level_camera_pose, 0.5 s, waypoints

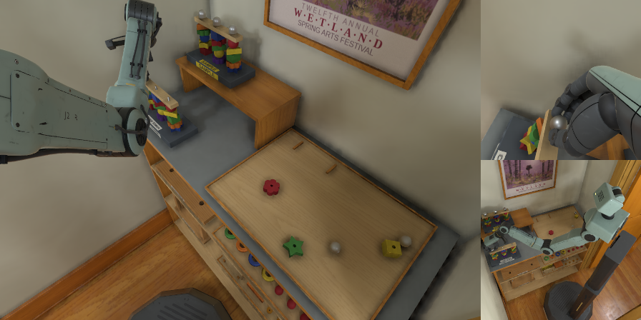R -337 501 815, -2 100 2, -51 -3 86, 17, tips 19 38 148, 31 75 149, 8 74 150, -14 49 71. Base. Camera 678, 0 76 64, 100 0 0
R416625454498600502449497586017t500500500i500500500m500500500r500500500 B500500500

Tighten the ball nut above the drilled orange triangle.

R415625454501600503515497599002t502512496i499494498m500493497r500503496
